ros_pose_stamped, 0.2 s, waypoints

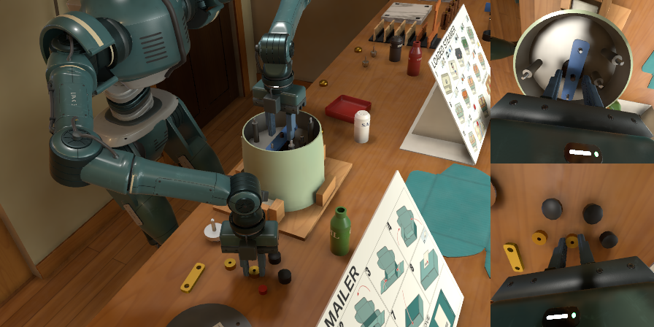R 510 -309 4, 0 0 -100, 91 41 0, 22. L 443 -33 161, 0 0 -100, 100 0 0, 38. Base. Camera 882 -836 761, -45 66 -60, 86 50 -10
right_pose: {position: {x: 0.5100, y: -0.3091, z: 0.0042}, orientation: {x: 0.542, y: 0.841, z: 0.001, w: 0.001}}
right_gripper: {position: 0.0221}
left_pose: {position: {x: 0.4432, y: -0.0331, z: 0.1611}, orientation: {x: -0.708, y: -0.706, z: 0.000, w: 0.003}}
left_gripper: {position: 0.0380}
base: {forward: 0.0000, left: 0.0000, turn_left: 0.000}

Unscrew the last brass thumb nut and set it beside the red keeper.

right_pose: {position: {x: 0.5099, y: -0.3092, z: 0.0043}, orientation: {x: 0.542, y: 0.841, z: 0.001, w: 0.002}}
right_gripper: {position: 0.0000}
left_pose: {position: {x: 0.4438, y: -0.0329, z: 0.1538}, orientation: {x: -0.708, y: -0.706, z: -0.001, w: 0.002}}
